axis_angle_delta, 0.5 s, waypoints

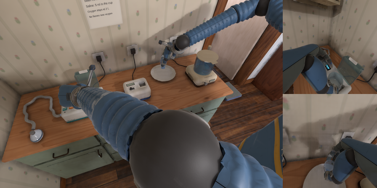R 747 -559 894, 30 7 -95, 21 -98 0, 43, tips 26 40 197, 42 109 200, 11 108 199, -19 69 90. L 1014 17 998, 29 -57 -77, -88 -47 1, 107, tips 26 -9 198, 42 -141 200, 11 -141 199, -18 -65 106. Camera 463 306 1590, 32 -55 -77, -89 -46 -4

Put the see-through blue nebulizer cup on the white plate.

right position: -0.1 0.1 -2.2; rotation: -0.95 -0.29 0.08 0.3; gripper: 2.9; thumb: 0.2 2.4 -0.6; index: -0.2 -1.2 -0.2; middle: 0.0 -1.1 -0.3; ring: 0.0 0.0 0.0
left position: -0.1 0.0 0.0; gripper: 10.7; thumb: 0.0 0.0 0.0; index: 0.0 0.0 0.0; middle: 0.0 0.0 0.0; ring: 0.0 -0.1 -0.1
